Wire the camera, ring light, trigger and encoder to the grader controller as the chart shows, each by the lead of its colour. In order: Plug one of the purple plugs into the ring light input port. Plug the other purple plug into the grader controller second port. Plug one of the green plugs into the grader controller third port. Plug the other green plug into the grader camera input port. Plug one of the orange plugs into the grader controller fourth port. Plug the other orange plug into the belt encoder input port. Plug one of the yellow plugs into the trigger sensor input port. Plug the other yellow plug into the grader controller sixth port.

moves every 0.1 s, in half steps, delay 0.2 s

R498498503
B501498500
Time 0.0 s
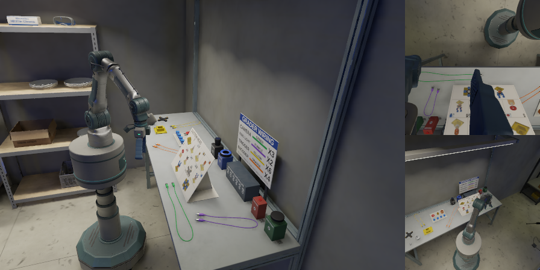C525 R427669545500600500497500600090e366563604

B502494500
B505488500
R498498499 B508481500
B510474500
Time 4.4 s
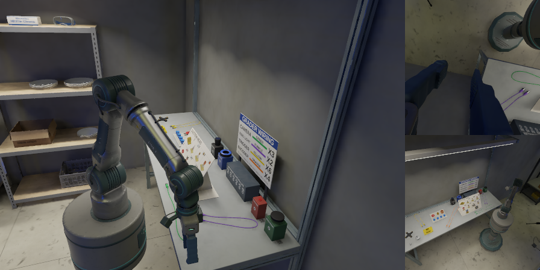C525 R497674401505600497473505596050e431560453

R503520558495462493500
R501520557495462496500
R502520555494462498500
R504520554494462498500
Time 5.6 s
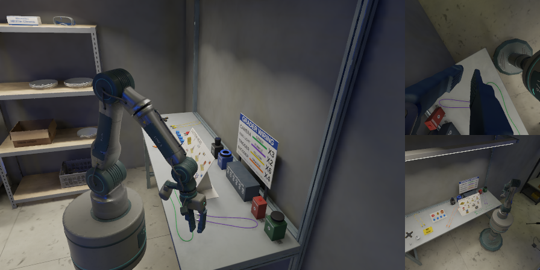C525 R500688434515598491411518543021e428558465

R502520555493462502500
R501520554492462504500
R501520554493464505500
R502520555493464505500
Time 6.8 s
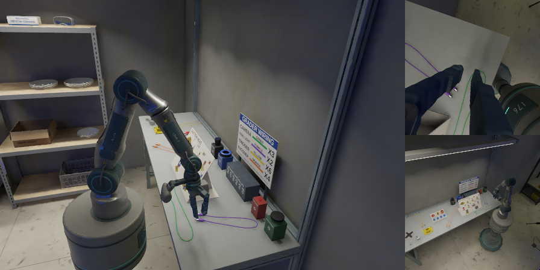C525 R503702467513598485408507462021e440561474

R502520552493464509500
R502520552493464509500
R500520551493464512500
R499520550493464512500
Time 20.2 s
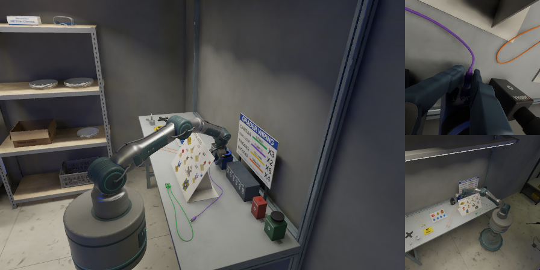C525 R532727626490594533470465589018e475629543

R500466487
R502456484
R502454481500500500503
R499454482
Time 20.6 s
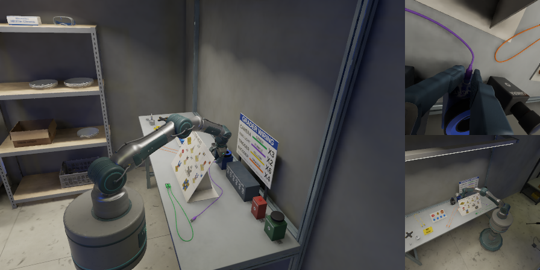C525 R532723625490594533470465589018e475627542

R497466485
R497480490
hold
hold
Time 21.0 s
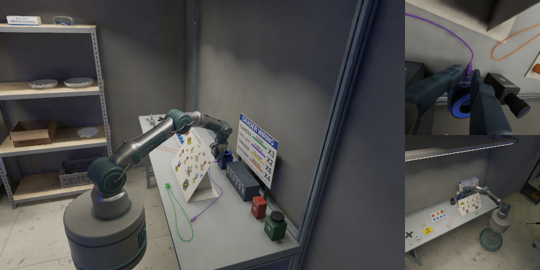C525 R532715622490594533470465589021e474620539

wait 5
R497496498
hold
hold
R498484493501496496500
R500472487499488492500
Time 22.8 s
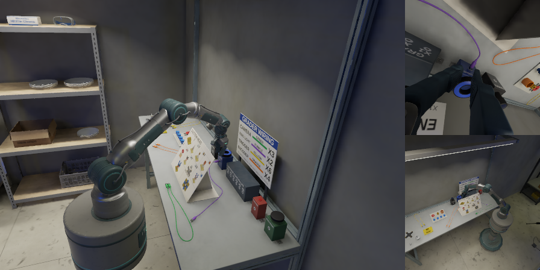C525 R533702614500595531440475576021e469605534

R498446460496466479500
R495446458496466479500
R491448457495466481500
R489448456493466479500
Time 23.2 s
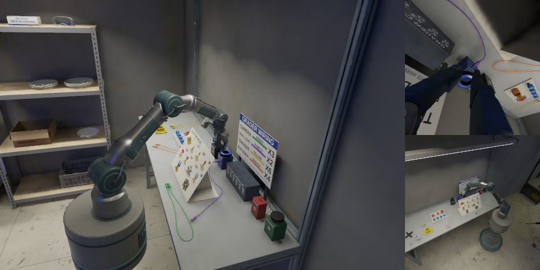C525 R533691606507595530420488559021e464594528

R489450456492466481500
R486452453492466481500
R484456452491466483500
R483456451491466483500
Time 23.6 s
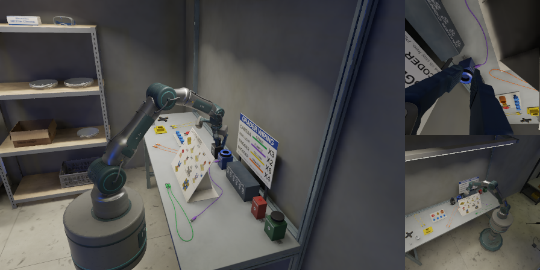C525 R531681597514595528407502537021e458584521

R481458450490466484500
R478460450490466484500
R478464450490464484500
R478466450488464486500
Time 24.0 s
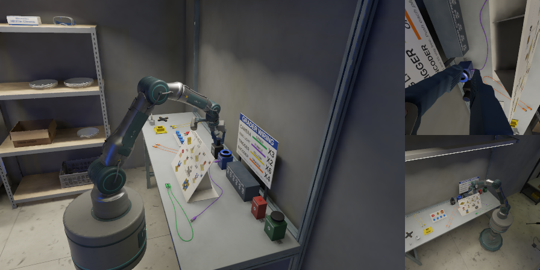C525 R528673587519594527402516512021e451575514

R478470447487464487500
R477472449487466487500
R475476447487466487500
R475480447487464487500
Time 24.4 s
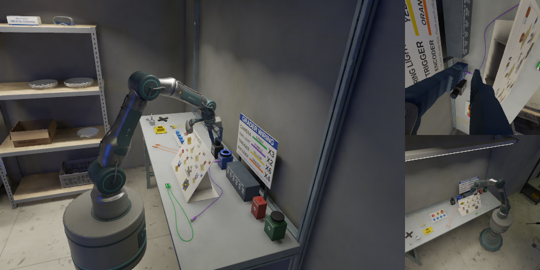C525 R524667577523594525405527485021e443568506

R476484446486464489500
R478488447486464489500
R477494449486466489500
R475498447485466490500
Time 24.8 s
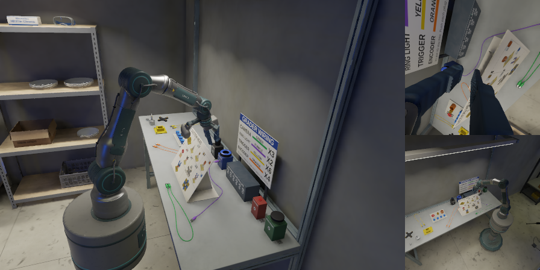C525 R519663567525594522415532459021e436563499

R475502447485464490500
R478506447485464493500
R478512447485464493500
R478516447483464492500
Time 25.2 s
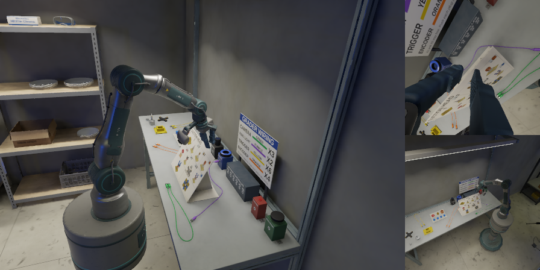C525 R514664557527594519432533435021e431560493

R477520449483464492500
R478522450484466495500
R480526451484466495500
R481530450482464494500
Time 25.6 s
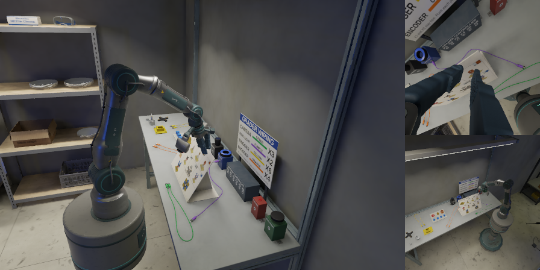C525 R510668546527595516453527416021e427558489

R481534450481464495500
R481536450482464496500
R481540452482466496500
R483540454482466496500
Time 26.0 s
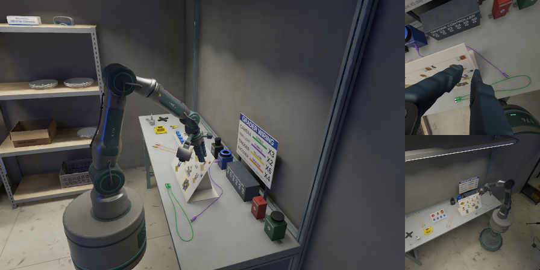C525 R506675536527596511478517404021e425558487

R483542454481466498500
R485544455480464500500
R485546455482464501500
R486546456482464501500
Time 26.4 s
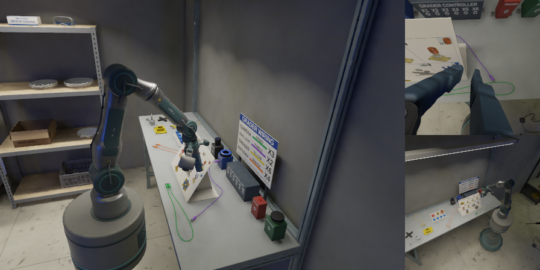C525 R503684527526596506503505400021e426558487

R486546456482466501500
R485548458482466501500
R485550458482466501500
R487550459480466502500
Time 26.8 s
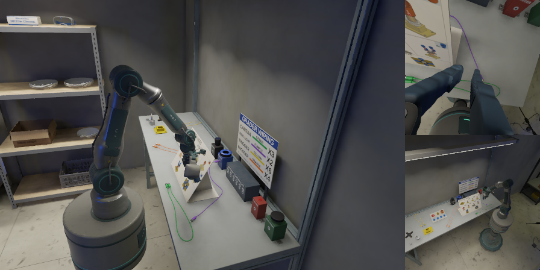C525 R501694518525597499529492405021e431559488

R488550460479466504500
R488550460479466504500
R488552460479466504500
R490550461481466505500
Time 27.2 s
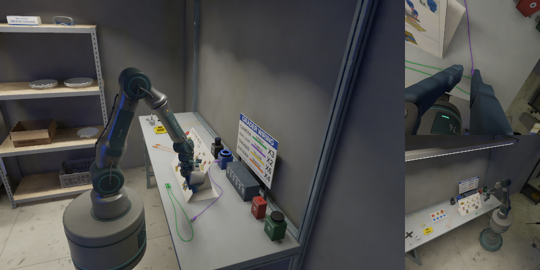C525 R498705510523597492552481417021e438562491

R488550463479468507500
R490552464479470507500
R495554471485476506500
R501550476490482503500
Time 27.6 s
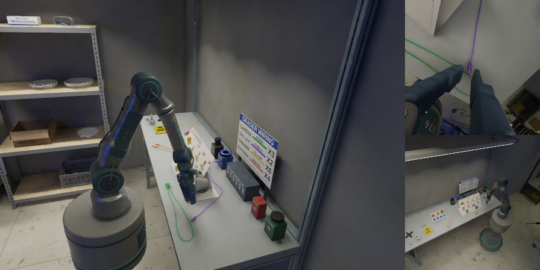C525 R496717503522596483571473436021e448567496

R502532484494492501500
R498512493
R497500498500500500500
R497498498
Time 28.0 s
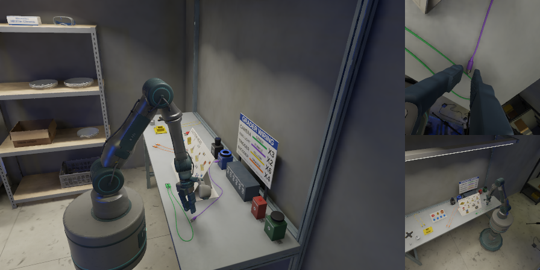C525 R497726499521595479578471445021e458573500

hold
hold
hold
hold
hold
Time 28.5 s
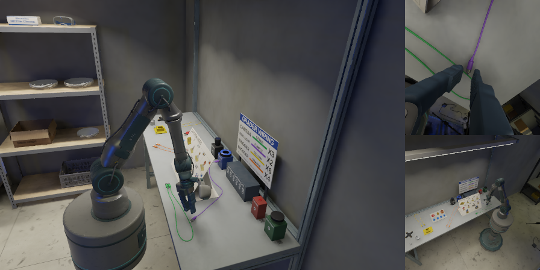C525 R497726498521596479579471445021e458574500

R498500499
hold
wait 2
R509524505500500500497
R519548508
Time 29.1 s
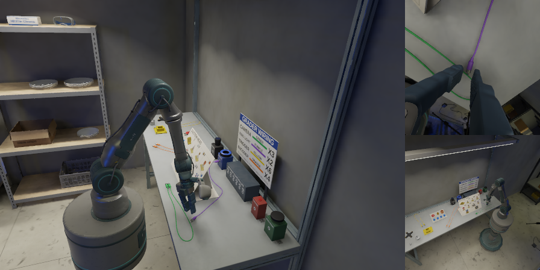C525 R497726499521596479579471445021e458574500

R519550505
R511534499
R503522492
R502518491
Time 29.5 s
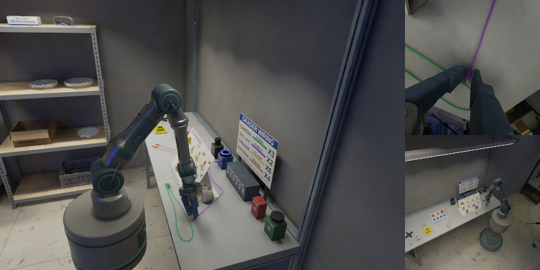C525 R500734500520596479579471445018e466580504

R502514494
R500510497
R500506497
R500508497
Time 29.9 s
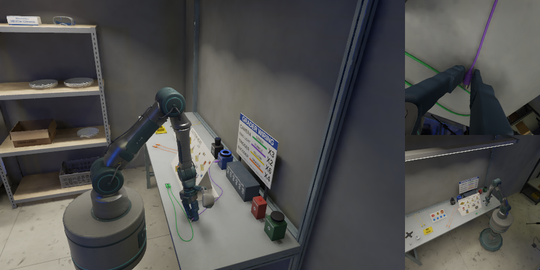C525 R501738499521596479579471445018e470584504

R501508496498500499492
R501508496498500499492
R501506496498500499492
R501506496499500502489
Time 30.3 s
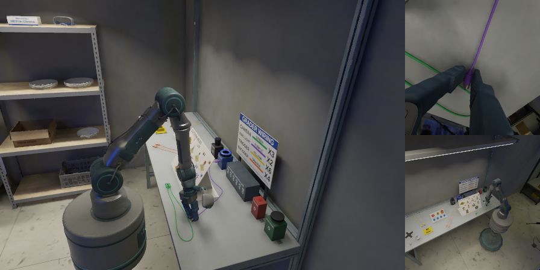C525 R501738499521596480578471445017e470584504

R501506496499500502500
hold
hold
hold
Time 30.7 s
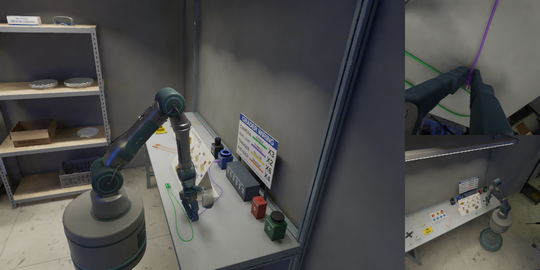C525 R501738499521596480579471445011e470584504

R502488497501506498500
R502468497504512498500
R506456499508520496500
R509456502512526494500
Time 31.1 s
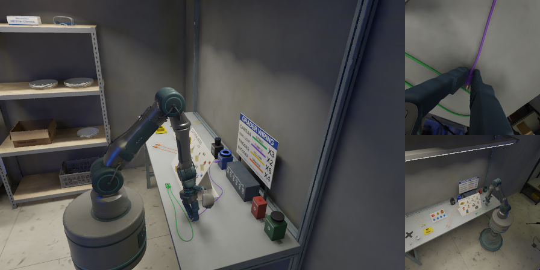C525 R501737499521596480577471443011e469584504

R520464503515532494500
R530472503515534494500
R536480506515536494500
R541484507515536494500
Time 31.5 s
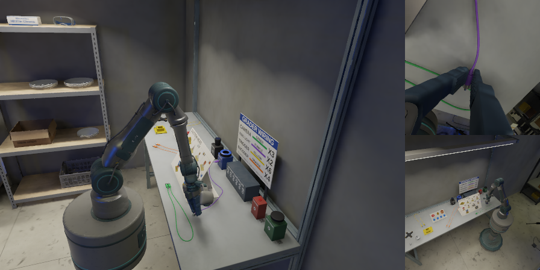C525 R505729499521596484563474427011e464577499

R544486509515536494500
R547486509515536494500
R547486509514536496500
R547488509515536497500
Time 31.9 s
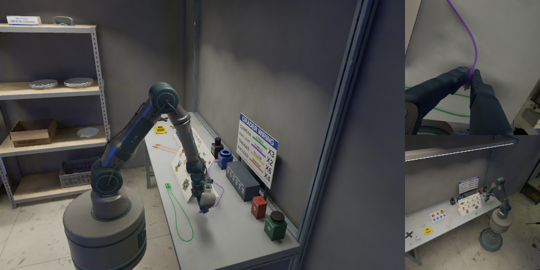C525 R514726501521597489540481411011e464576496

R545490510515536497500
R545490510515536497500
R545488510515536497500
R547488511515536497500
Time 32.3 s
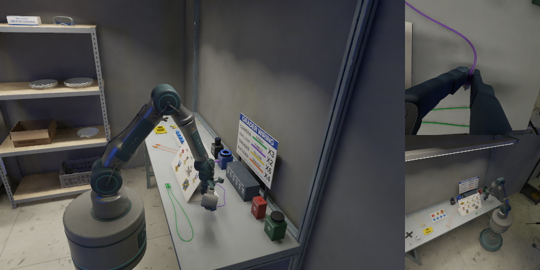C525 R524724503521597493515490402011e466578494

R547488511515536497500
R547490511514536498500
R544488512514536498500
R543488513513538500500
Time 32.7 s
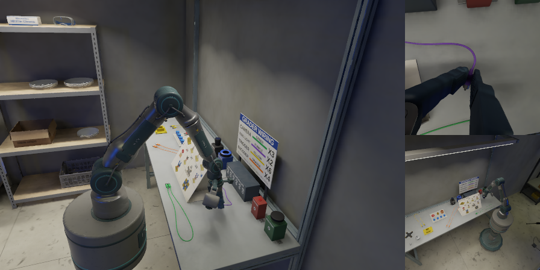C525 R534722506522598498488501401011e469580493

R544486515513538500500
R543488516514536501500
R542486515514536501500
R542484515514536501500
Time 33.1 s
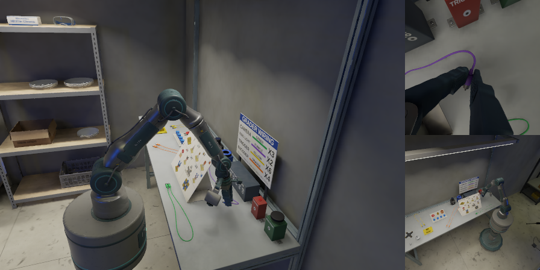C525 R544720509522598501462510408011e472582493

R540484517513538503500
R539484518513538503500
R538484520513536503500
R538482520512536504500
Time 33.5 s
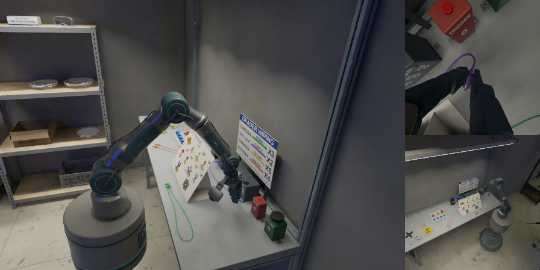C525 R553718513521598505438517423011e475585493

R535482520512538504500
R534480522512538504500
R531482522513536506500
R530480523512536507500
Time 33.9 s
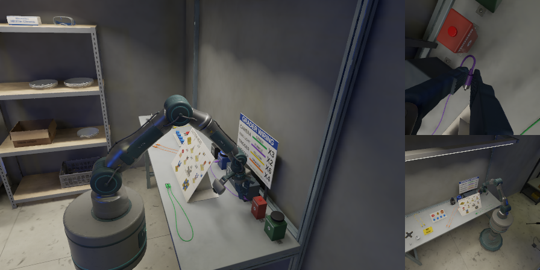C525 R561714517519598508419520444011e478589493

R529480525512536507500
R525482527511536506500
R521482529511536506500
R518482529509536507500
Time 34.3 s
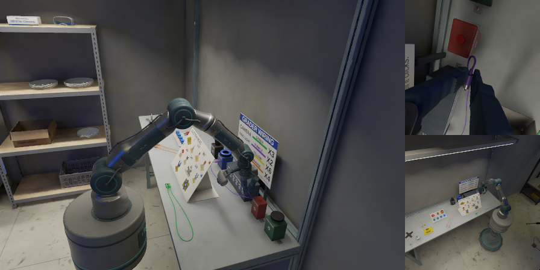C525 R567711522517598511407519469011e481592495

R514482531511536509500
R510484533511536509500
R503484535510534510500
R496488535510534510500
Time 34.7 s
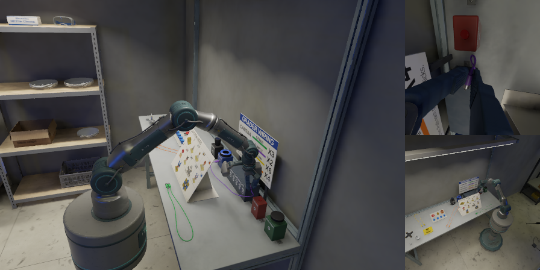C525 R571708529514598514401515496011e483595497

R490488535510534510500
R484490536510534510500
R476492537509534512500
R469496539509536512500
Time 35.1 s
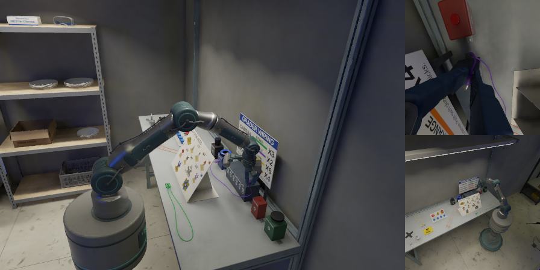C525 R571706537510598517403507522011e484597499

R461498540509536512500
R452500541509534512500
R445504544507534513500
R440510544509534515500
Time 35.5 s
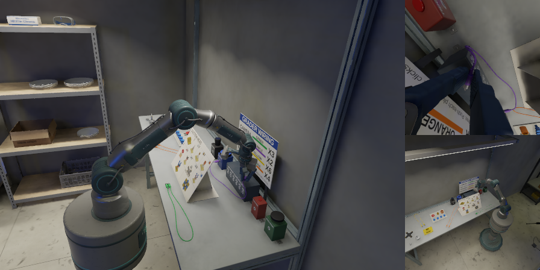C525 R564706545507598520411497546011e482596502

R439516546509534515500
R441520545509534515500
R446526546508532516500
R450530550508530516500
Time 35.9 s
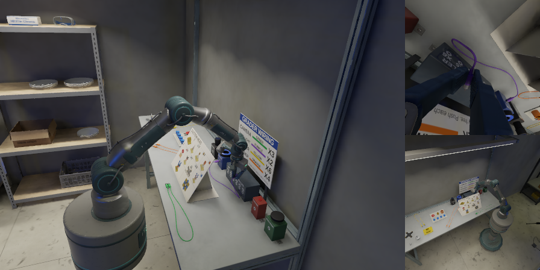C525 R552709555503597525427485566011e479594506

R456538557506530518500
R460544560506532518500
R467546561506532518500
R476544557505528517500
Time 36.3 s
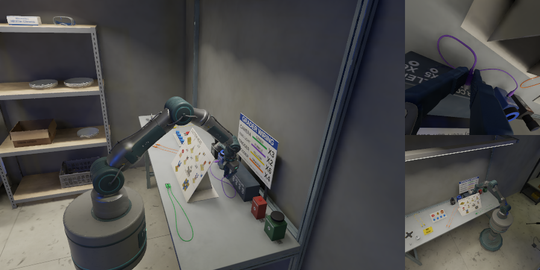C525 R543716567497596529446474580011e478596512

R483536548504522514500
R487526536504516511500
R491512521503510505500
R495504506
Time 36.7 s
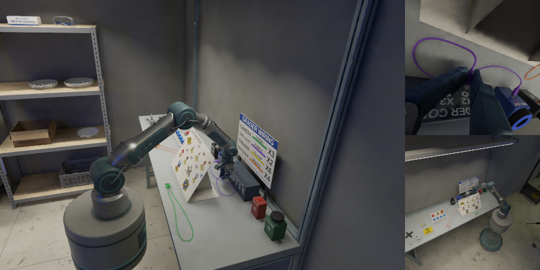C525 R539726578492594532466467588011e480604519

R497498500
R498498499500502500500
hold
hold
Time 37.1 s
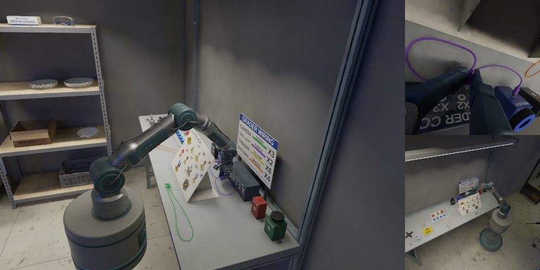C525 R538727580491594534469465589011e481606520

R511496499499500502500
R522496502
R523498503500500503500
R518498504
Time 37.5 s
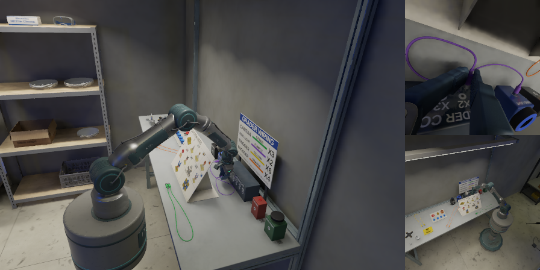C525 R540727581491594533470466589011e481607520

R512496501
R509496502
hold
hold
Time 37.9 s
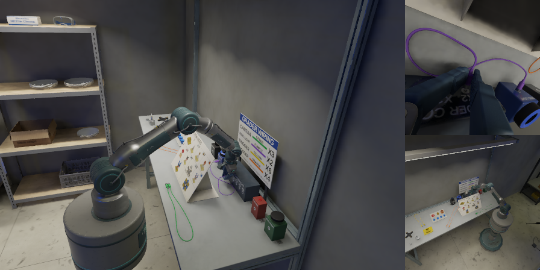C525 R543727582490594533470465589011e483611521

hold
R507498501
R512498501
R513498503
R516498502
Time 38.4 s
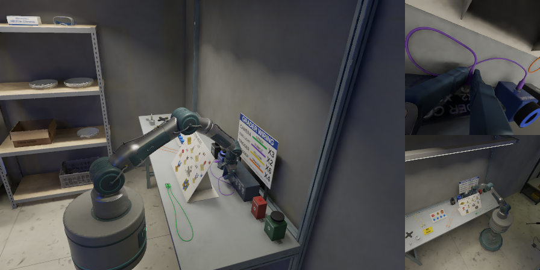C525 R544727582490594533470465589010e484612521

hold
R513498503
hold
hold
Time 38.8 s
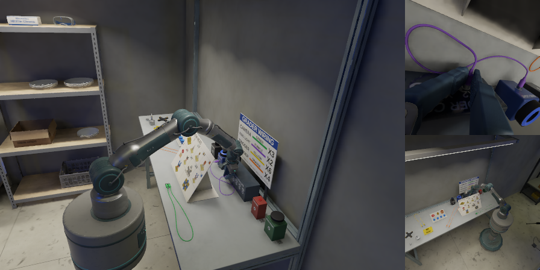C525 R545727582489594533470465589010e485614521

R504498498
R500498497
R497498495
R495498496
hold
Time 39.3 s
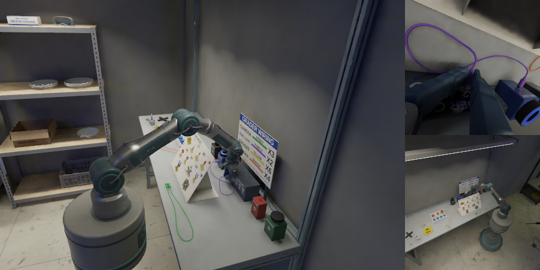C525 R545727582490594533470465589010e485613521

hold
hold
R495496496500500500510
R495496496500500500507
hold
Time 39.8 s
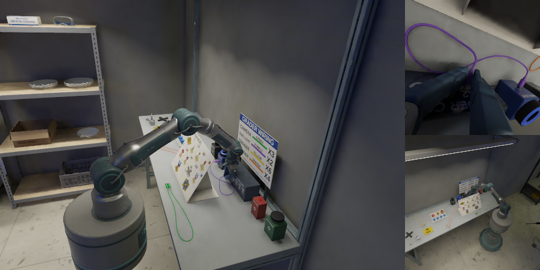C525 R545727582490594533470465589010e484612521

R497498495
hold
R497498498
R497492498
